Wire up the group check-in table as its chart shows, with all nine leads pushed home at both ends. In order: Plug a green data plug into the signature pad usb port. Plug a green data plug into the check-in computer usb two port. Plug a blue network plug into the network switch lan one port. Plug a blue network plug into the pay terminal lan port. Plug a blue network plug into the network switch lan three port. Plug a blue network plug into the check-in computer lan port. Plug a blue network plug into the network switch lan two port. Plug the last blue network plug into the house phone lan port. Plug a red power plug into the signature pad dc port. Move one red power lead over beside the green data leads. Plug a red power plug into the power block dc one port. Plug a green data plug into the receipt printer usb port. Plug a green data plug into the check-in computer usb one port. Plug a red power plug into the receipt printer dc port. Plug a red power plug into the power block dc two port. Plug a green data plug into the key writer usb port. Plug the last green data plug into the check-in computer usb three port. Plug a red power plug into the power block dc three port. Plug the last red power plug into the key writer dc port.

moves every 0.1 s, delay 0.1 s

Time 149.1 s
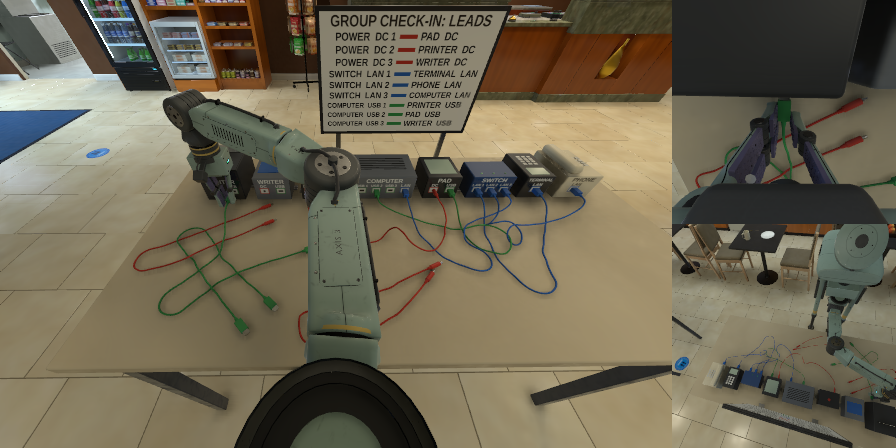C546 R421611382500600502600500501015e497563334 E500546

hold
hold
R500500502500499500500
R500500504
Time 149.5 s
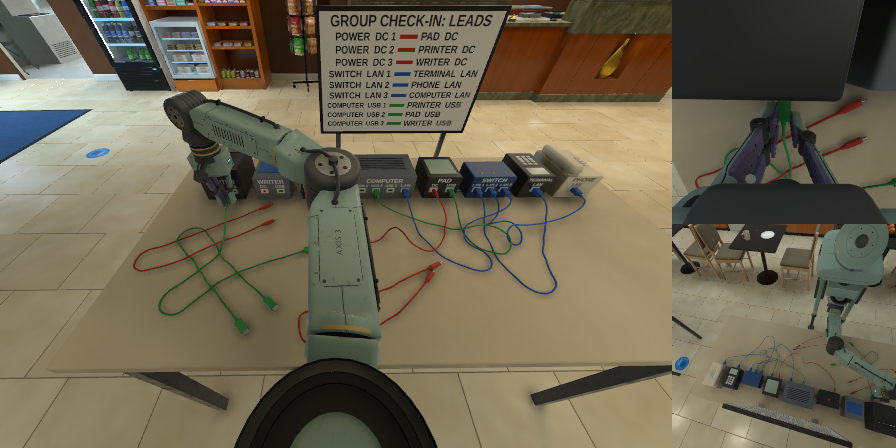C546 R421611383500600502600500502015e497563334 E500546

R500500505
R500500505
R500500505
R500500505
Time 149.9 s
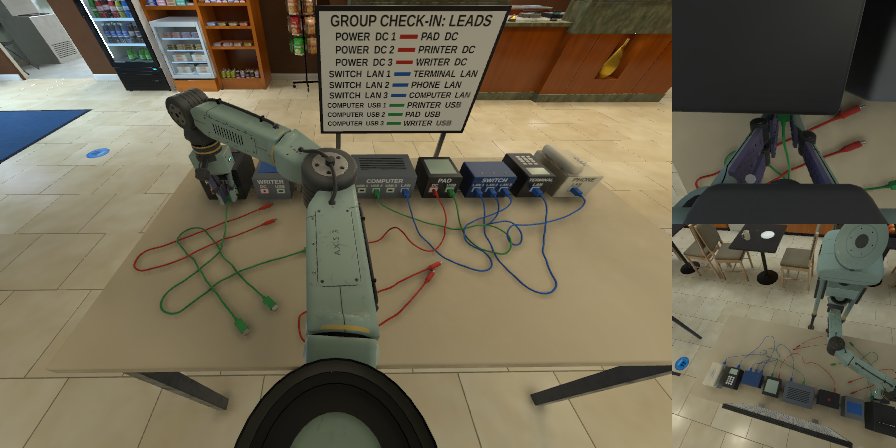C546 R421611385500600502600500502015e496563334 E500546

R500500505
R500500506
R500500507501500500500
R500500508
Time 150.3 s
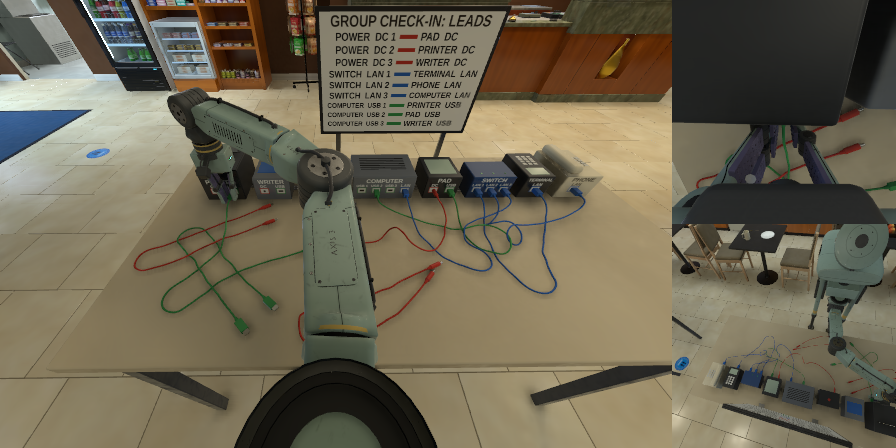C546 R421611387500600501600500502015e494563334 E500546

R500500509
R500500510
hold
hold
